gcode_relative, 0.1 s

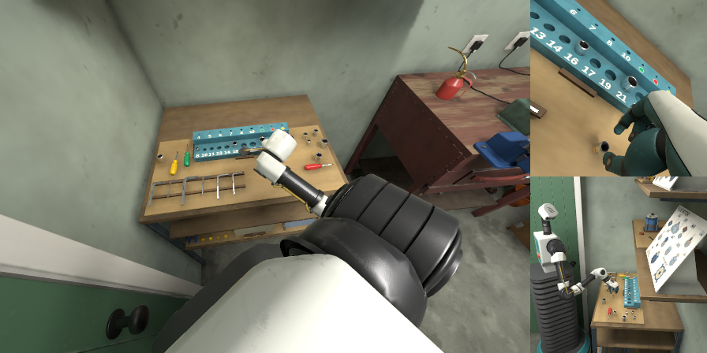R 382 -381 73, -1 0 -100, 83 -56 -1, 14, tips 15 26 124, 15 68 126, 6 43 74, -10 40 66, -21 39 60. Base. Head -43 55. Camera 43 -53 658, 42 -38 -82, -68 -74 0

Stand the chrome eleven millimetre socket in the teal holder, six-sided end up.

G91 G1 X-0.8 Y0.9 Z-5.1 A0.0 B0.0 C0.0 S13.7
